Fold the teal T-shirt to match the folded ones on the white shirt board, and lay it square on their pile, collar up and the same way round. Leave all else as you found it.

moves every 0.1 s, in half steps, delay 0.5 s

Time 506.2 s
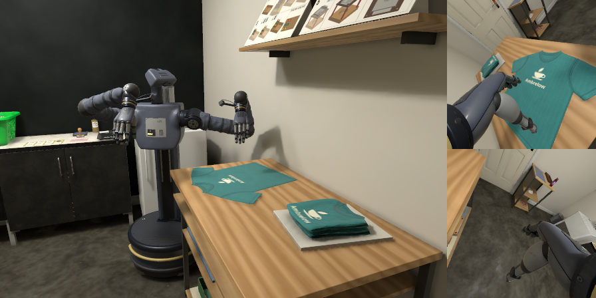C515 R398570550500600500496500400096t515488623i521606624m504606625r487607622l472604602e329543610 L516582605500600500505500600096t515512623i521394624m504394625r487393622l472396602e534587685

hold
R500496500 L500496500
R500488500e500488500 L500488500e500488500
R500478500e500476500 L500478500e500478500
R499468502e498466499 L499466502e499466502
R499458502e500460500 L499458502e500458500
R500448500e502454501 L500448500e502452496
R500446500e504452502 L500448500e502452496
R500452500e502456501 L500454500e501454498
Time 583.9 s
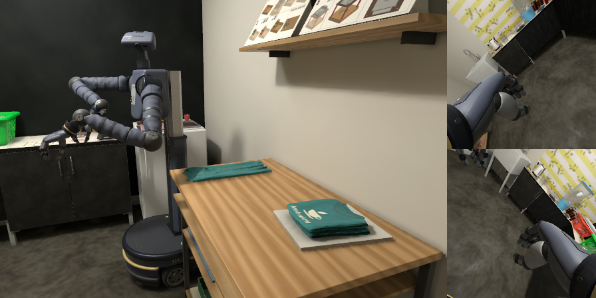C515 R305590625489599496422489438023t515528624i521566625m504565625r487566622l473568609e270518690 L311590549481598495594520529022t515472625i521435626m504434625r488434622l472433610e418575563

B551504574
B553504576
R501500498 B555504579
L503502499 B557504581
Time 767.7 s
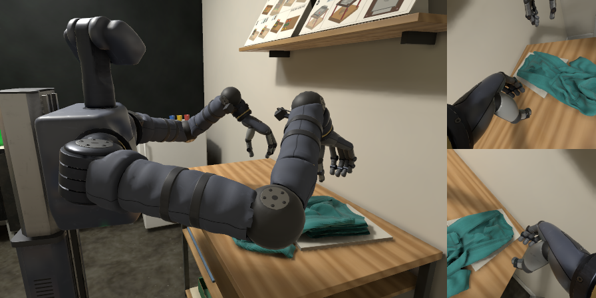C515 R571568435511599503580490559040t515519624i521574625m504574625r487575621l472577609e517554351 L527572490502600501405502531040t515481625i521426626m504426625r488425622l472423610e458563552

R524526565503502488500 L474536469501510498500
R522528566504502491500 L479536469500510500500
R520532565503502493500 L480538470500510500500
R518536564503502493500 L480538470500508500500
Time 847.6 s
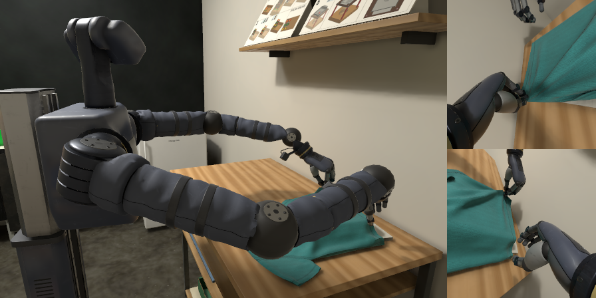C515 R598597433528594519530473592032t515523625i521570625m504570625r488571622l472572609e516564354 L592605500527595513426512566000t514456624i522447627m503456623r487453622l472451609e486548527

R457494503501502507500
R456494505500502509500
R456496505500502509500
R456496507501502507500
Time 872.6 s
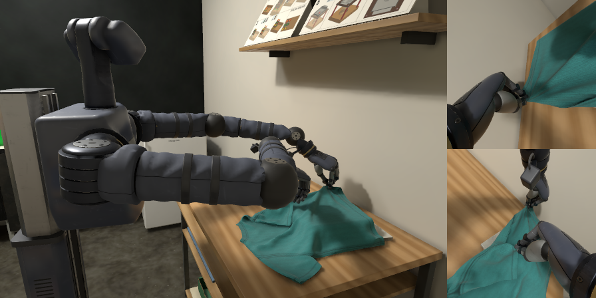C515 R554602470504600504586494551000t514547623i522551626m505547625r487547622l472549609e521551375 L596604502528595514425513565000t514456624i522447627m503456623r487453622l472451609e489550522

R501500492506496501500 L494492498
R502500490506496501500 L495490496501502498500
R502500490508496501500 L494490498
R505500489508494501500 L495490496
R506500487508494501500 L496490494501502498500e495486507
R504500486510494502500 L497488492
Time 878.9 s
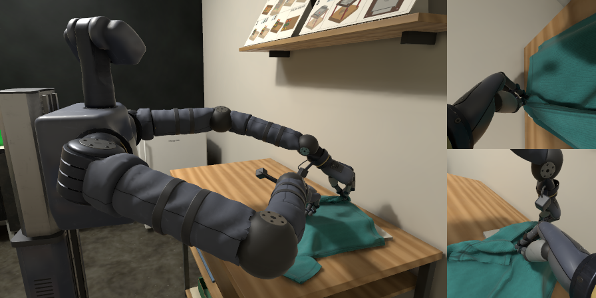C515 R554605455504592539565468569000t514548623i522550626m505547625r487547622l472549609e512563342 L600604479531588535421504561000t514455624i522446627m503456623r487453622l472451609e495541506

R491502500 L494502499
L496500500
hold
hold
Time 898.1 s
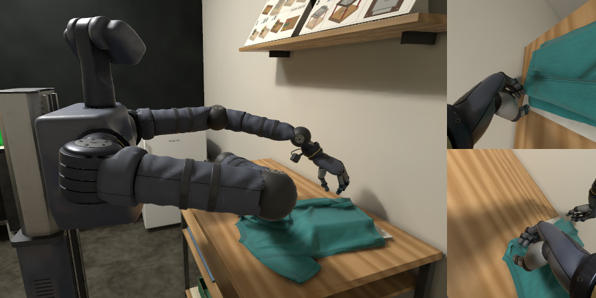C515 R514613470500600500567500574028t515525624i521569626m504568625r487569622l473570609e520555373 L595601488522596519420506560023t515472624i521433625m504434625r487433622l472432609e492541516

hold
hold
R501502503t500501500i500499500m500499500r500499500l500499500
R504504506501498498500
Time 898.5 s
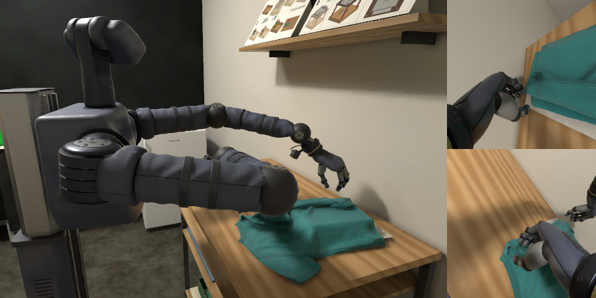C515 R515610470500600500567500574028t515525624i521569626m504568625r487569622l472571609e520554373 L595599488522596519420506560023t515472624i521433625m504434625r487433622l472432609e491540517

R506506511501496498500e500494509
R508508512e500498509
R508512512501496498500e499506506
R504514511
R504516506501496498500
R502518505501496498500
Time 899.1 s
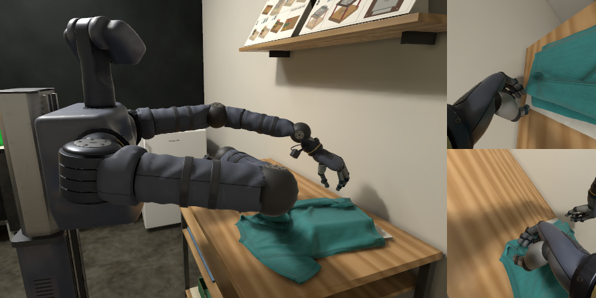C515 R515610470500600500566500575027t515526624i521568626m504568625r487568622l472570609e520553374 L595599488522596519420506560023t515472624i521433625m504434625r487433622l472432609e491540517

R501520503
R500520500500498500500
R500522500
R500522500
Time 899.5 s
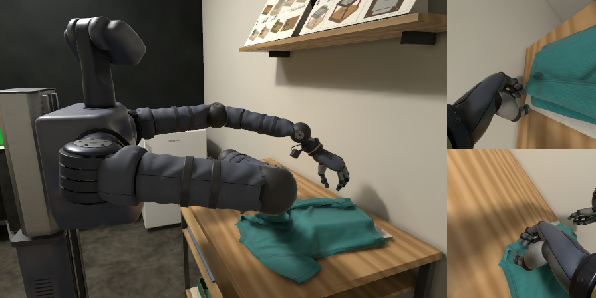C515 R517613473501600500565499576026t515526624i521568626m504567625r487568622l472570609e520555375 L595599488522596519420506560023t515472624i521433625m504434625r487433622l472432609e491540517

R500520500
R500516500
hold
hold
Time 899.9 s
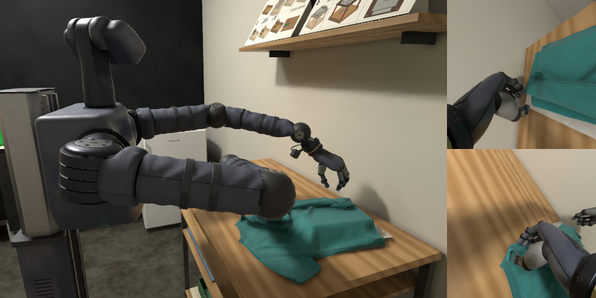C515 R517617473502600501563499578026t515526624i521568626m504567625r487568622l472570609e520558376 L595599488522596519420506560023t515472624i521433625m504434625r487433622l472432609e491540517

hold
R500504500
hold
hold
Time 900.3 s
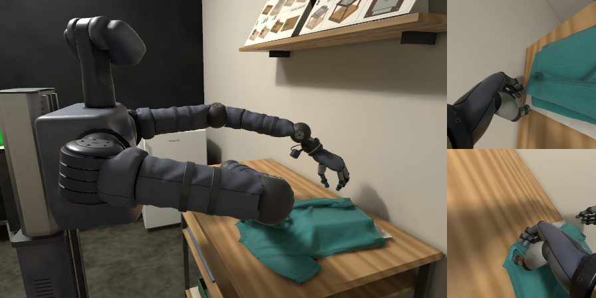C515 R517621473502600501563498578026t515526624i521568626m504567625r487568622l472570609e519560376 L595599488522596519420506560023t515472624i521433625m504434625r487433622l472432609e491540517

hold
Rt500504500i500494500m500495500r500495500l500495500
hold
Rt500504500i500493499r500495500l500495500
Rt500504500i500493499m500495500r500495500l500495500
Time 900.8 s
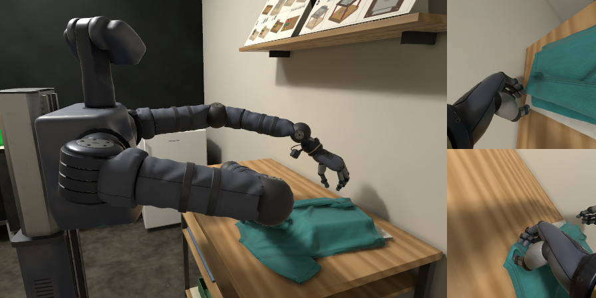C515 R517621474502600501563498578026t515526624i521568626m504567625r487568622l472570609e519560376 L595599488522596519420506560023t515472624i521433625m504434625r487433622l472432609e491540517

Rt500504500i500494500r500495500l500495500
Rt500504500m500496500r500495500l500495500
Rt500504500i500495500m500496500r500495500l500495500
Rt500505500i500494500m500496500r500495500l500495500
Rt500505500i500494500m500496501r500495500l500495500
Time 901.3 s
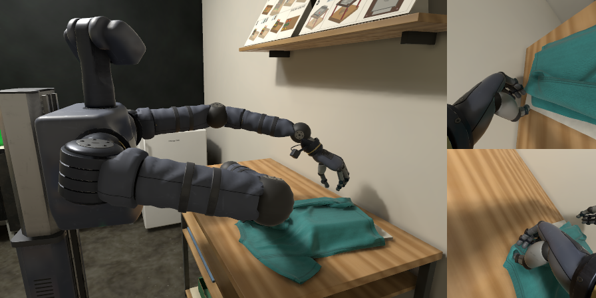C515 R517621474502600501563498578014t515531624i521559625m504561625r487561622l472563609e519560376 L595599488522596519420506560023t515472624i521433625m504434625r487433622l472432609e491540517

Rt500505500i500494499m500496500r500494500l500495500
Rt500506500i500494498m500495500r500494500l501495500
Rt500507500m500495500r500494500l501495500
Rm500495500
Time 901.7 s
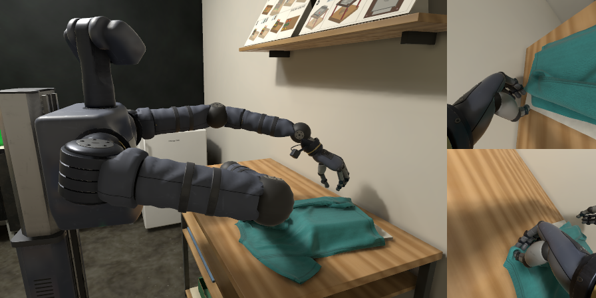C515 R517621474502600501563498578005t515535624i521554626m504557625r487556622l472557609e519560376 L595599488522596519420506560023t515472624i521433625m504434625r487433622l472432609e491540517

Rt500503499i499498500m500495500
Rt501514495i499493497m500497498
Rt503530488i498485494m501493496
Rt505543478i497478490m501490494
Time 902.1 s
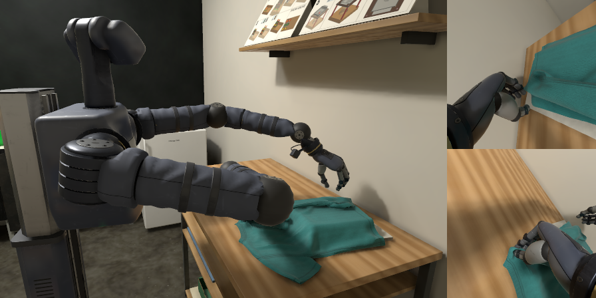C515 R517621474502600501563498578000t515537626i522551626m504552625r487549622l472551609e519560376 L595599488522596519420506560023t515472624i521433625m504434625r487433622l472432609e491540517

Rt506545475i497478489
Rt506545475m501489494
Ri497477488
R501502498
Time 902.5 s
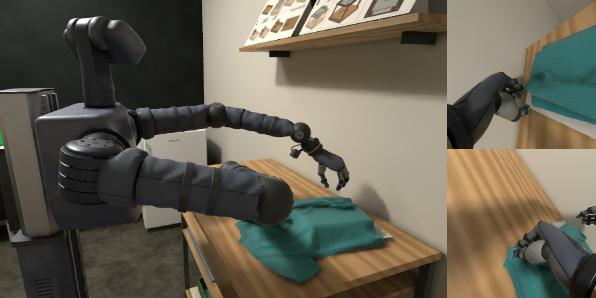C515 R517621474502600501563498578000t515537626i522549625m504550625r487547622l473549609e519560376 L595599488522596519420506560023t515472624i521433625m504434625r487433622l472432609e491540517

hold
hold
hold
hold
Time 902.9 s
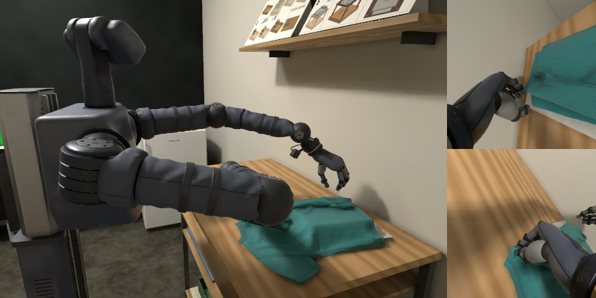C515 R517621474502600501563498578000t514541625i521551626m502549625r487547622l473549609e519560376 L595599488522596519420506560023t515472624i521433625m504434625r487433622l472432609e491540517

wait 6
R501496498
R499490497
R496484498
R494482498t507542476
R494486498e503486499
R495490496500502500500
R491494496
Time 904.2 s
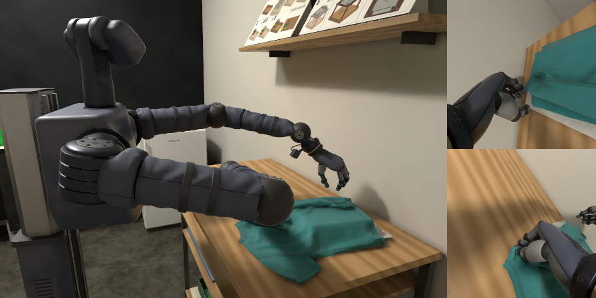C515 R517620473502600501563499578000t514542625i521551626m502550625r487547622l473549609e519559375 L595599488522596519420506560023t515472624i521433625m504434625r487433622l472432609e491540517

R489498495500504500500
R490500493500504500500
R490500493500504500500
R488500493500504500500
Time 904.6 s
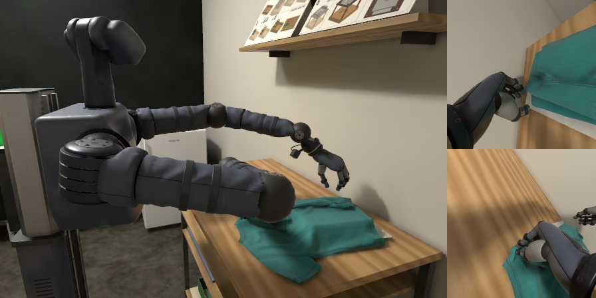C515 R516617473502600501563498577000t514542625i521551626m502550625r487547622l473549609e520557375 L595599488522596519420506560023t515472624i521433625m504434625r487433622l472432609e491540517

R485500494500504500500
R487500494500504500500
R487500494500504500500
R489500495
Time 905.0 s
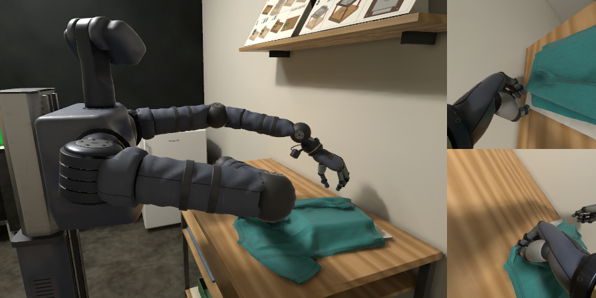C515 R514617471502600501565498576000t514542625i521551626m502550625r487547622l473549609e520558375 L595599488522596519420506560023t515472624i521433625m504434625r487433622l472432609e491540517

R491500496500502500500
hold
R496500498
hold
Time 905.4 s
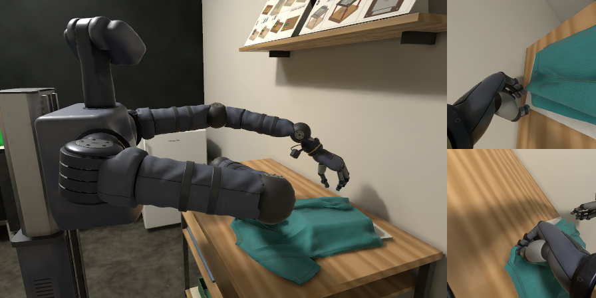C515 R511617470502600501567498574000t514542625i521551626m502550625r487547622l473549609e519559375 L595599488522596519420506560023t515472624i521433625m504434625r487433622l472432609e491540517

hold
hold
hold
hold
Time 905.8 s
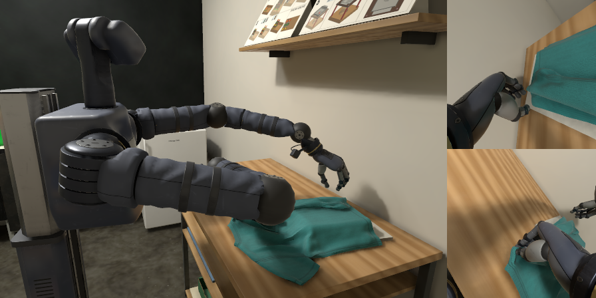C515 R510617469502600501568498573000t514542625i521551626m502550625r487547622l473549609e519559375 L595599488522596519420506560023t515472624i521433625m504434625r487433622l472432609e491540517

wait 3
Lt500502500i500499500m500499500r500499500l501498500
L501500494t500506500i500494500m500494500r500494500l501494500
L503500488500502500500l500494500
L505502485500504500500
L505502483502504501500
L505504483503504499500
L505504483503504499500
L505506485500506500500
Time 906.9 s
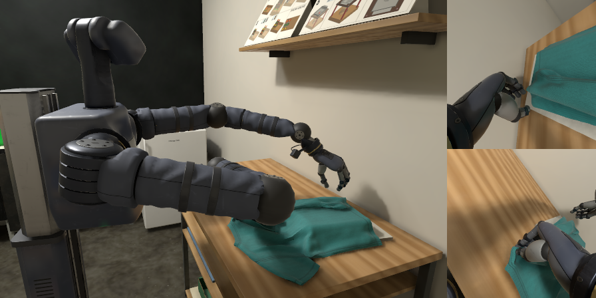C515 R510617469502600501568498573000t514542625i521551626m502550625r487547622l473549609e519559375 L595599486522596519421506560034t515477624i521428625m504428625r487427622l473426609e492540516

L504508486500506500500
L502510490503504499500
L503510493503504499500
L502512496
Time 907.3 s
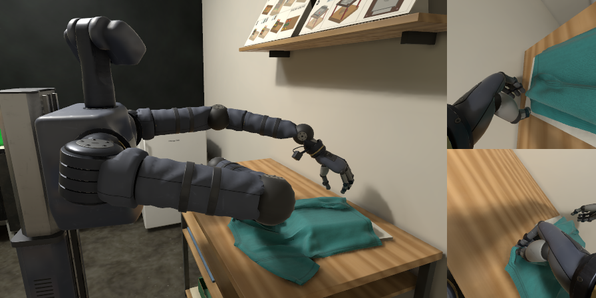C515 R510617469502600501568498573000t514542625i521551626m502550625r487547622l473549609e519559375 L596600483523595520422505563035t515478624i521428625m504428625r487427622l472425609e493541513

L501514498500502500500
L500516500
L498520499
L499520502
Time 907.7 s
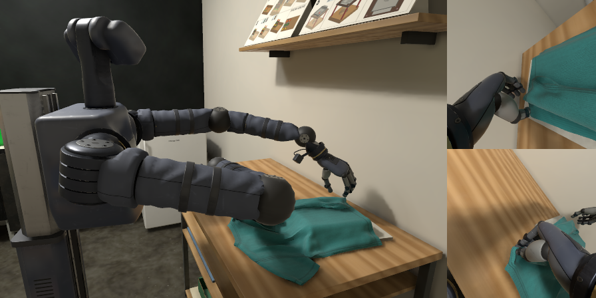C515 R510617469502600501568498573000t514542625i521551626m502550625r487547622l473549609e519559375 L597602481524595520425505566035t515478624i521428625m504428625r487427622l472425609e494544511

L500516500
L500508500
hold
hold
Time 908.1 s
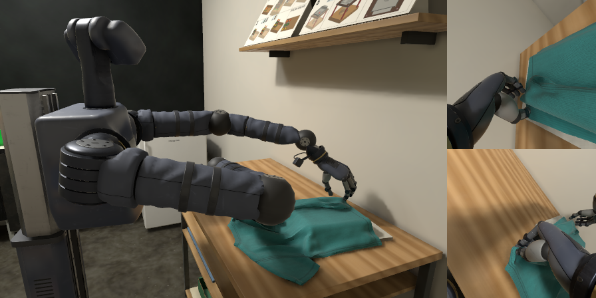C515 R510617469502600501568498573000t514542625i521551626m502550625r487547622l473549609e519559375 L597606481524595520425505566035t515478624i521428625m504428625r487427622l472425609e494546510

hold
hold
L496502498
L492504499
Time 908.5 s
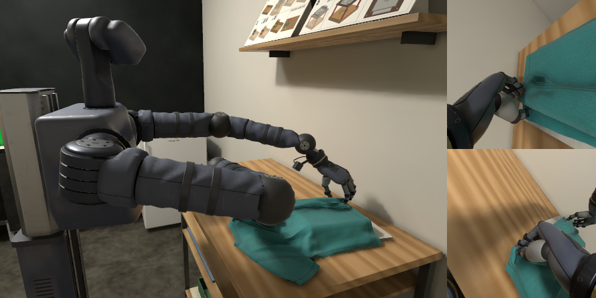C515 R510617469502600501568498573000t514542625i521551626m502550625r487547622l473549609e519559375 L597607481524595520425505566035t515478624i521428625m504428625r487427622l472425609e494547510

L494504499
hold
Li500501500
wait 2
Li500501500
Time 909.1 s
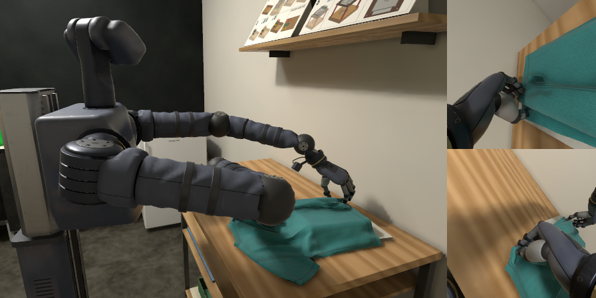C515 R510617469502600501568498573000t514542625i521551626m502550625r487547622l473549609e519559375 L596608481524595520425505566036t515478624i521427625m504428625r487427622l472425609e494547511

L500504500
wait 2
Li500501499
Lt500496500i500505500m500504500r500506500l500505500
hold
Li500504500m500504500r500506500l500505500
Lt500497500i500506499m500504500r500506499l500505500
Lt500497500m500504500r500506500l500505500
Lt500497500i501505500m500504500r500506500l500505500
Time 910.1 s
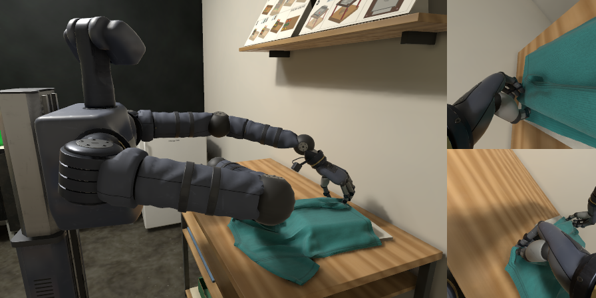C515 R510617469502600501568498573000t514542625i521551626m502550625r487547622l473549609e519559375 L596608481524595520425505566034t515478624i521428625m504428625r487428622l472426609e494547511

Lt500497500i501504500m500504500r500505500l501505500
Lt500497500i500505500m500504500r500506500l501505500
Lt500496500i500506500m500504500r500506500l500505500
Lm500504500r500506500l500505500
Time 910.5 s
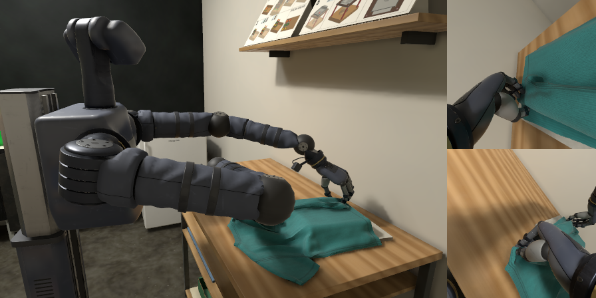C515 R510617469502600501568498573000t514542625i521551626m502550625r487547622l473549609e519559375 L596608480524595519425505566025t515473624i520431625m504434625r487436622l472433609e494547511

Lt499496500i500502499m500504500r500506500l500505500
Lt499496500m500505500r500506500l500505500
Lt500496500m500505500r500506500l500505500
Lt500496500i500501500m500505500l500505500
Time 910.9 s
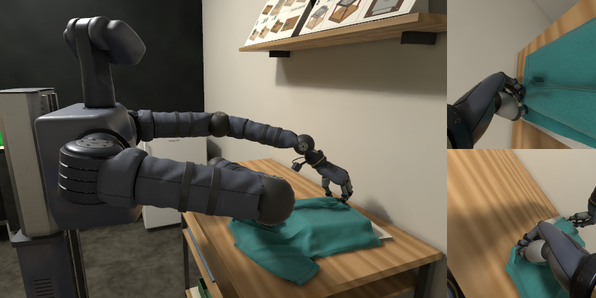C515 R510617469502600501568498573000t514542625i521551626m502550625r487547622l473549609e519559375 L596608480524595519425505566017t516469624i521434626m504440625r487444622l472440609e494547511

Lt500496500i501500500m500505500l500505500
Ri497475487 Lt500496500m500505500
Lt500495500m500505500
Lt500495500m500505500
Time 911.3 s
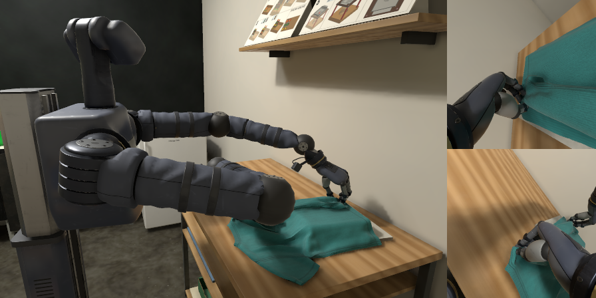C515 R510617469502600501568498573000t514542625i521551626m502550625r487547622l473549609e519559375 L596608480524595519425505566011t515465624i521434625m504444625r487451622l472446609e494547511

Lt500495500
Lt500494500
hold
Lt500492497i499503499m500503498r500496500l500497500
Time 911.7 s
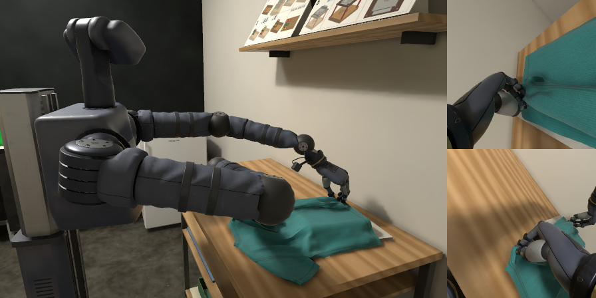C515 R510617469502600501568498573000t514543625i522551626m501550625r487547622l473549609e519559375 L596608481524595520425505566003t515460625i521433625m504451626r487453622l472451609e494547511

Lt502479490i499512497m501507496
Lt504464481i499521493m501510494r500499500l500499500
Lt504466480i499521493m501510494
hold
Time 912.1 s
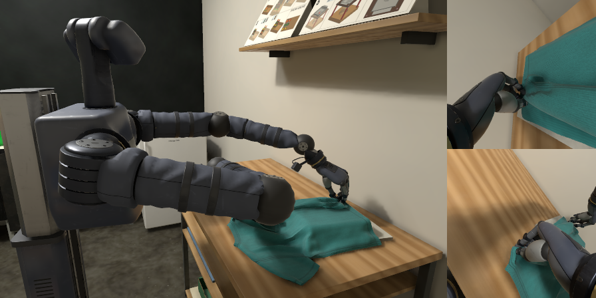C515 R510617469502600501568498573000t514543625i522551626m501550625r487547622l473549609e519559375 L596608481524595520425505566000t515457625i521433625m504453626r487453622l472451609e494547511

Li499522492
hold
hold
hold
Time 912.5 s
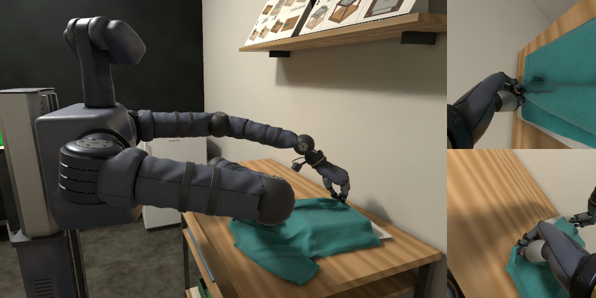C515 R510617469502600501568498573000t514543625i522551626m501550625r487547622l473549609e519559375 L596608481524595520425505566000t517448622i521435625m505457623r487451622l472449609e494547511

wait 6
R500494500 L500498500e503490497
R500488500 L503494499
R498484499 L503488499
R497484497 L503484499
R499480497 L503478499
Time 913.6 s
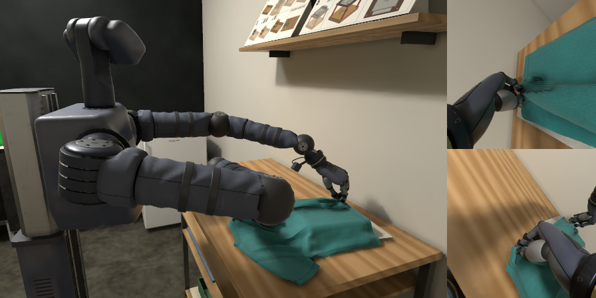C515 R510617469502600501568498573000t514543625i522551626m501550625r487547622l473549609e519559375 L596608481524595520425505566000t517448622i520434625m505460621r487451622l472449609e494547511

R499478497 L503478497
R498476495 L504478495
R498476495 L506478496
R498476495e503476497 L506478496
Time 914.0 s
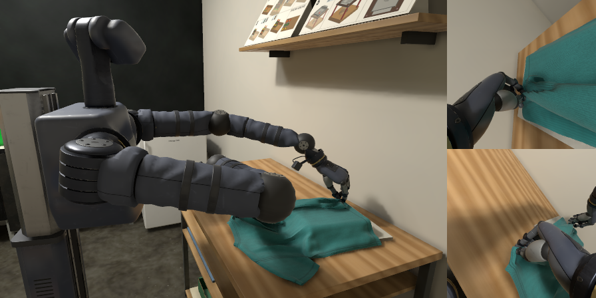C515 R509614469502600501568498573000t514543625i522551626m501550625r487547622l473549609e520557374 L596606480524595520425505566000t517447622i521434626m505461621r487451622l472449609e494545510

R499476493e502480496 L506478496
R499478493e502482496 L504478495
R499478493e501488492 L504480495
R499480493e501490494 L504484495
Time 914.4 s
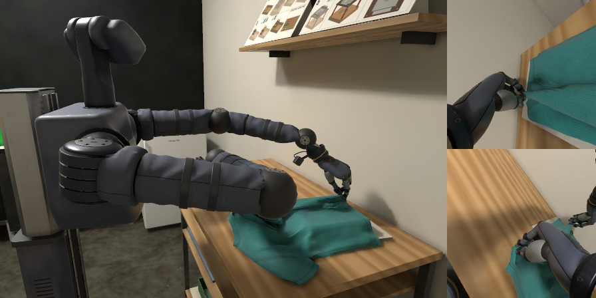C515 R509609468502600501568498573000t514543625i522551626m501550625r487547622l473549609e520555374 L597601480524595520425505566000t517446622i521433626m505461621r487451622l472449609e494543509

R499482493 L506482496
R499486493 L504488495
R500486496 L503488497
R499492497
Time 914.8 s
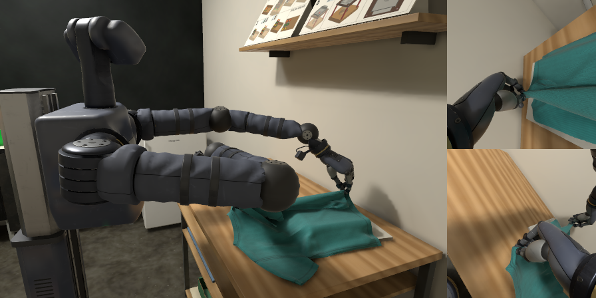C515 R509605467502600501568498573000t514543625i522551626m501550625r487547622l473549609e521551372 L598597479524595520425505566000t517446622i521433626m505461621r487451622l472449609e495542508

L501496498
hold
hold
hold
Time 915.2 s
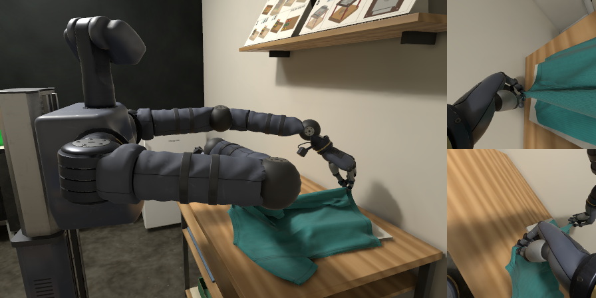C515 R509601465502600501568498573000t514543625i522551626m501550625r487547622l473549609e521549371 L599594478524595520425505566000t517446622i521433626m505461621r487451622l472449609e495541506

hold
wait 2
R500494496 L501494498
R500488491 L502488496
R501482487 L501484494
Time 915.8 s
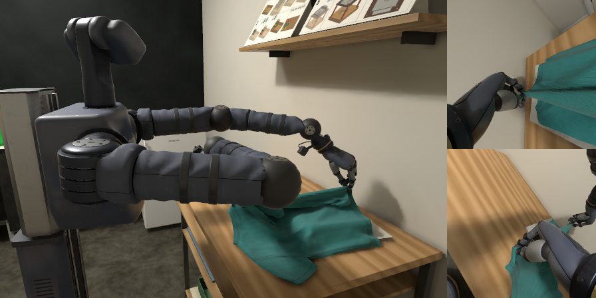C515 R509601465502600501568498573000t514543625i522551626m501550625r487547622l473549609e521549371 L599594478524595520425505566000t517446622i521433626m505461621r487451622l472449609e495541506

R502480486 L501482492
R501480483 L502478490
R502478481 L502478490
R502478479 L502478490
R502476479 L504476486
R502476475 L505476485
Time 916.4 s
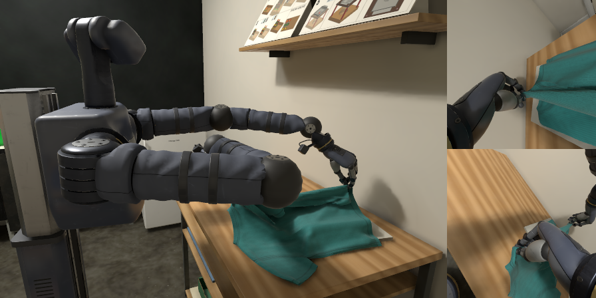C515 R509598463502600501568498573000t514543625i522551626m501550625r487547622l473549609e521547368 L600591477524595520425505566000t517446622i521433626m505461621r487451622l472449609e496539505

R503478473 L505476485
R503480473 L503476484
R503480473 L503476484
R503480473e493482471 L505476483
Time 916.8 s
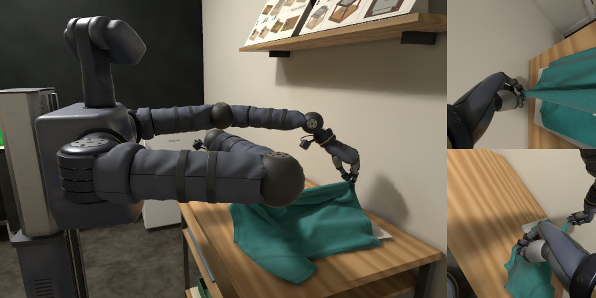C515 R509594459502600501568498573000t514543625i522551626m501550625r487547622l473549609e520544364 L600587475524595520425505566000t517446622i521433626m505461621r487451622l472449609e496537502

R504480471 L506476481
R504482471 L504478480
R504484471 L504480480
R503486473 L503482482
